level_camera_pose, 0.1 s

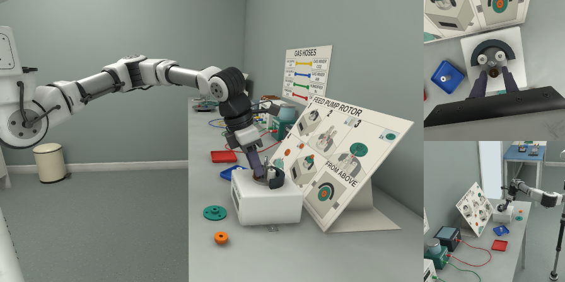R 115 260 576, 36 93 5, 14 0 -99, 33. Camera 382, 0 31 95, 100 -1 0
R529565394536593505514500401033

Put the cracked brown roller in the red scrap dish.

R529566394
